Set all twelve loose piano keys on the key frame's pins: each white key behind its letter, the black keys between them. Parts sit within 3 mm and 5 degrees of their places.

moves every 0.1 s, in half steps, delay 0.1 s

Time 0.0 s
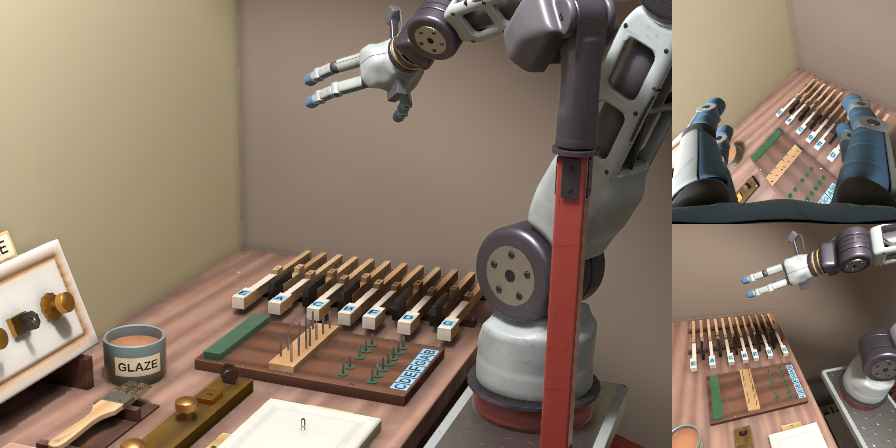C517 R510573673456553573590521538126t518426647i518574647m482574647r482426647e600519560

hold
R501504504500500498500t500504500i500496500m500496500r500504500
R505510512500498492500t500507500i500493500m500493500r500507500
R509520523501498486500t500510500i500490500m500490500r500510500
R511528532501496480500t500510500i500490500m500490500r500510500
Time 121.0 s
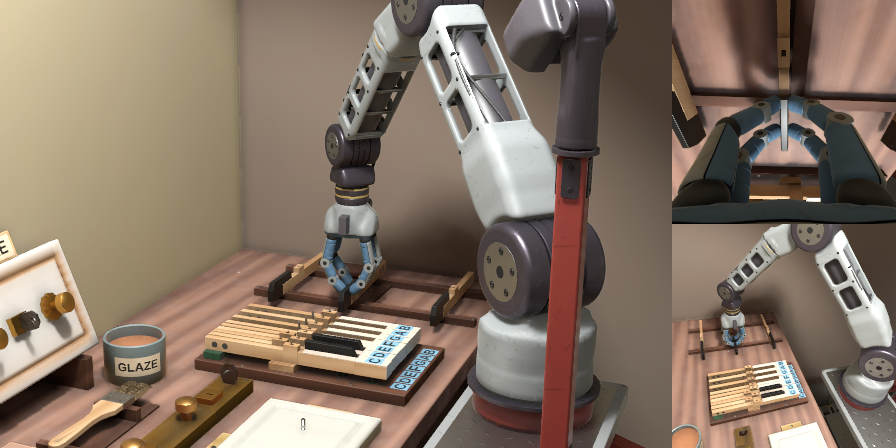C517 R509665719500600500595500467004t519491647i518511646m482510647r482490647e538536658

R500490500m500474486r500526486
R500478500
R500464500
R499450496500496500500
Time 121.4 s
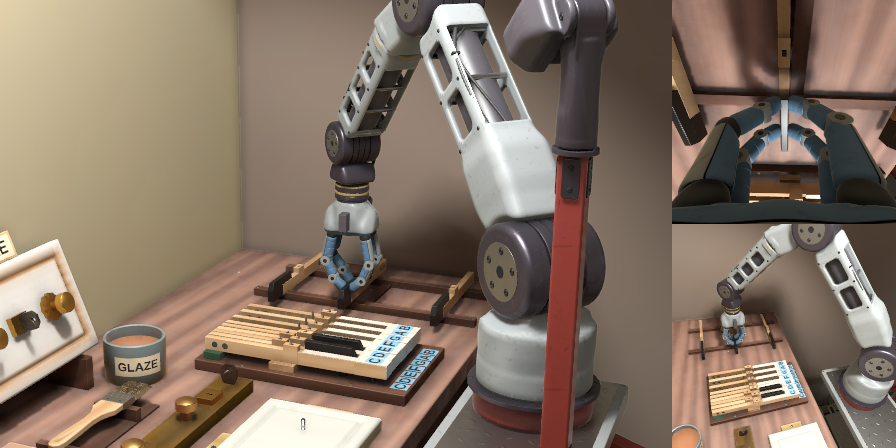C517 R509663719500600500595500467003t519491646i518511646m482510646r482490646e538535657

R498446483500488500500
R497446470502478500500
R497456456500470500500
R494468449500464500500
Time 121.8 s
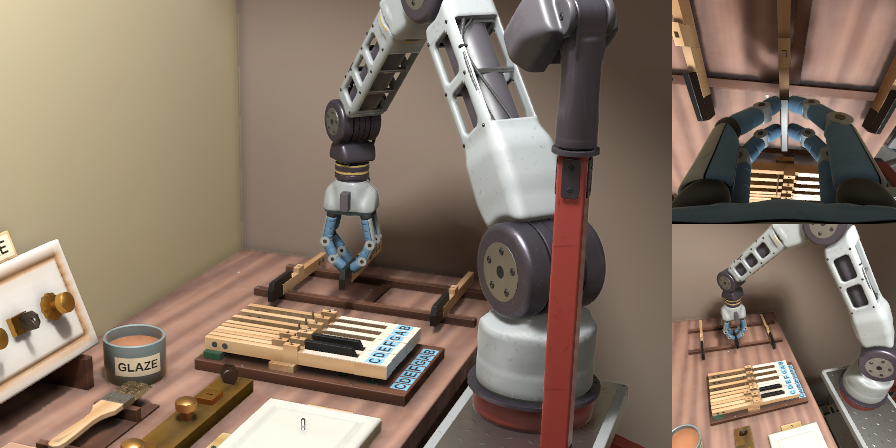C517 R509653716500600500597500475003t519491646i518511646m482510646r482490646e541529650

R495478445500462500500
R495486445500460500500
R495494445500460498500
R493500445500460500500
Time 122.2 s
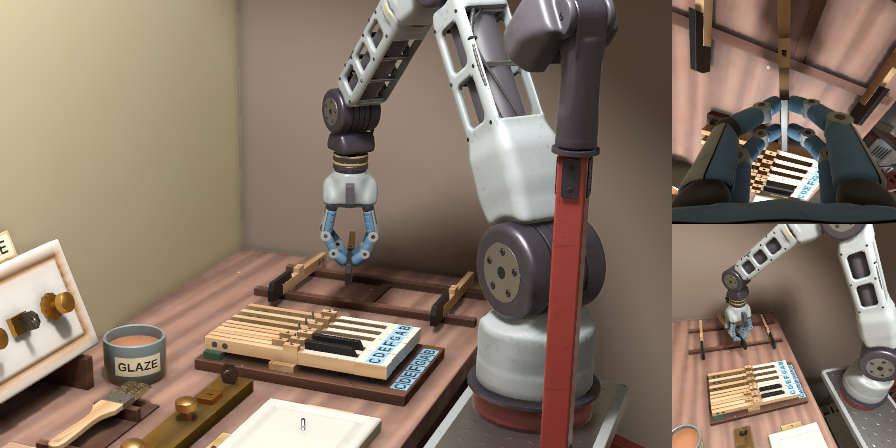C517 R508648705500600500600500501003t519491646i518511646m482510646r482490646e543523641

R494500443500462500500
R495500445500462500500
R496500443500460500500
R495500445500460500500
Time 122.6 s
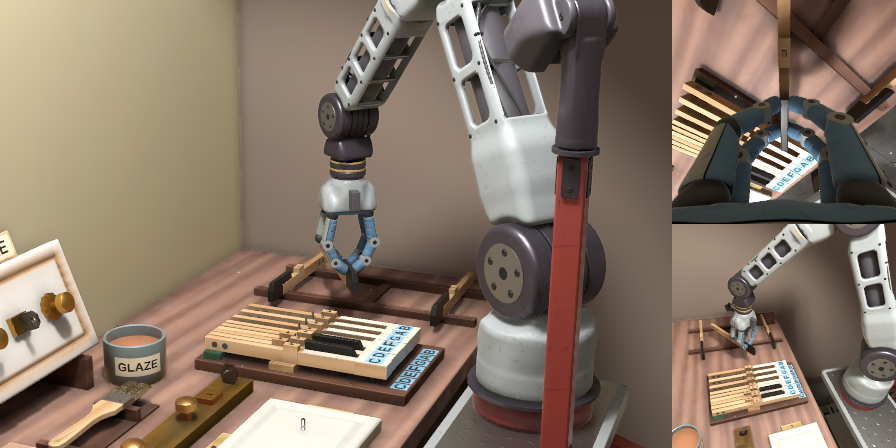C517 R507648693500600501595500532003t519491646i518511646m482510646r482490646e543519633

R495500445500462500500
R495500445500462500500
R496500443500460502500
R493500445500460502500
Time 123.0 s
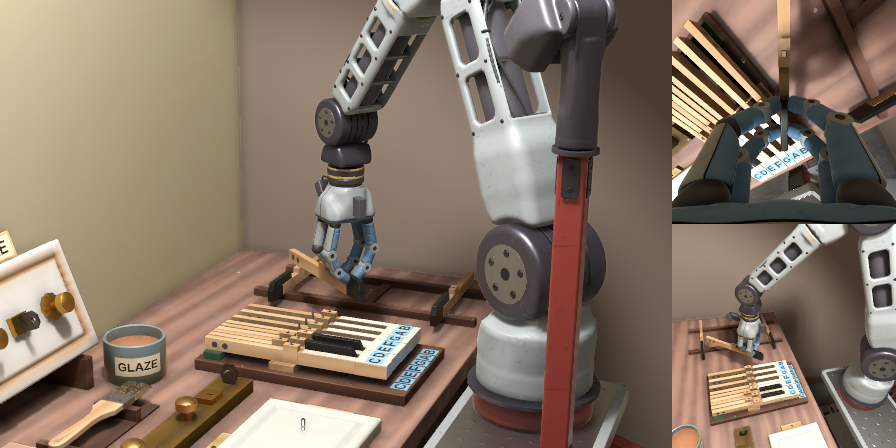C517 R506648683500600501584500554003t519491646i518511646m482510646r482490646e544517628

R495500445500462500500
R495500445500462500500
R496502443500460500500
R495504445500460502500
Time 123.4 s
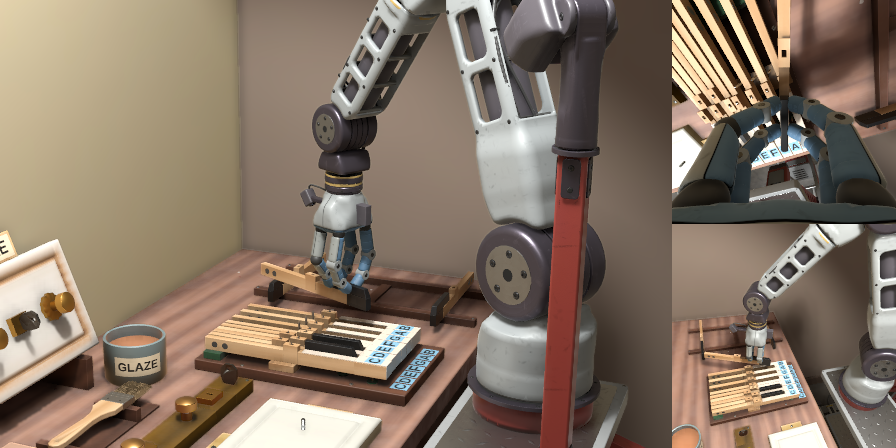C517 R505648671499600501566500575003t519491646i518511646m482510646r482490646e546515621

R495508447500462500500
R495508453500468500500
R495510462500474500500
R498508475500482502500
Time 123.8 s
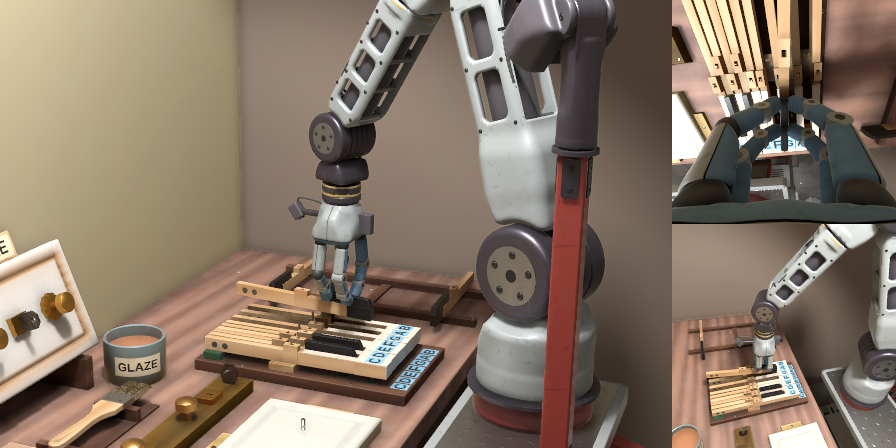C517 R503649660499600501542500591003t519491646i518511646m482510646r482490646e546513616

R499510487
R500506498
R500506502
hold
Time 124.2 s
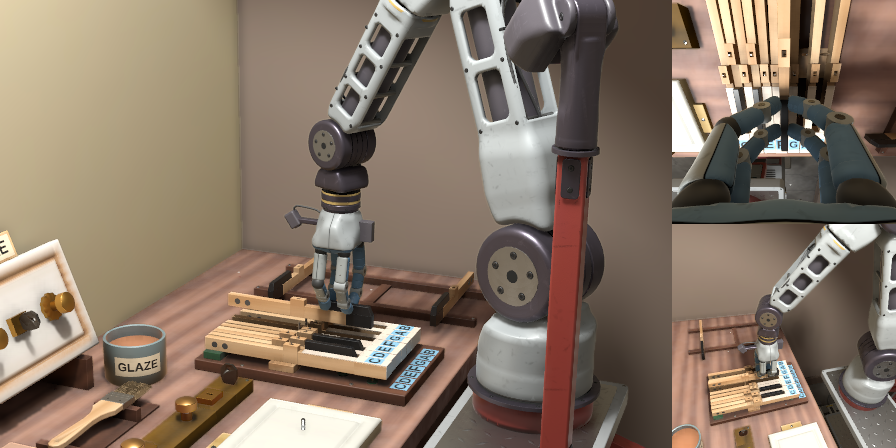C517 R503651657499600500537500593003t519491646i518511646m482510646r482490646e546513616

hold
R500500500
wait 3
R500500500
R500502500
R500506500
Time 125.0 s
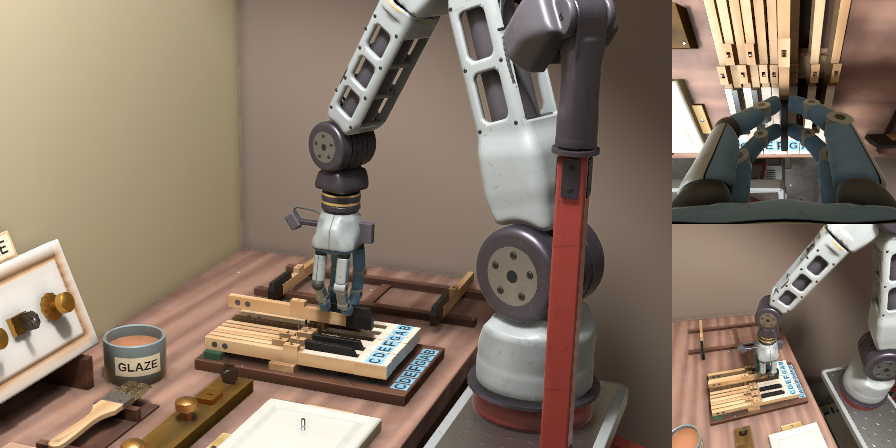C517 R503651657499600500537500593003t519491646i518511646m482510646r482490646e545513616

R500506498
R500506498
R500508500
R500512502
